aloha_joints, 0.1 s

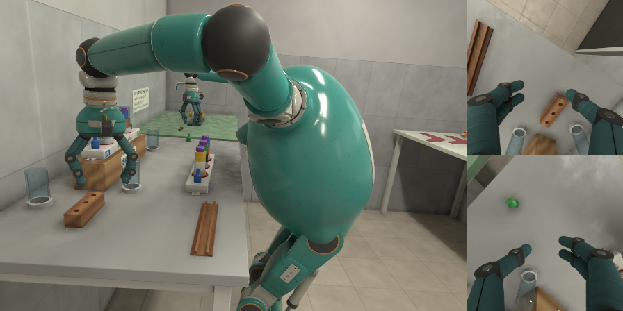R joints 87 80 -60 88 -84 94 50, 524 -374 128, -2 2 -100, -94 35 2, 43, tips 0 -30 145, 12 29 147, -12 29 146. L joints 100 117 -82 117 -75 82 64, 361 462 153, 0 1 -100, 74 67 1, 66, tips 0 42 146, 12 -41 147, -12 -41 146. Torso joints 434. Base. Camera -35 958 386, 23 -93 -28, -96 -26 7
[1.745, 2.035, -1.437, 2.039, -1.301, 1.438, 1.118, 0.53, 0.000, 0.042, 0.146, 0.012, -0.041, 0.147, -0.012, -0.041, 0.146, 1.525, 1.399, -1.039, 1.542, -1.470, 1.632, 0.873, 0.34, 0.000, -0.030, 0.145, 0.012, 0.029, 0.147, -0.012, 0.029, 0.146, 0.434, 0.000, 0.000, 0.000]

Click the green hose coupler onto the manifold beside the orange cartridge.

[1.745, 2.034, -1.437, 2.039, -1.301, 1.438, 1.118, 0.53, 0.000, 0.043, 0.146, 0.012, -0.041, 0.147, -0.012, -0.042, 0.147, 1.491, 1.378, -1.051, 1.376, -1.508, 1.596, 0.713, 0.34, 0.000, -0.030, 0.145, 0.012, 0.029, 0.147, -0.012, 0.030, 0.147, 0.434, 0.000, 0.000, 0.000]
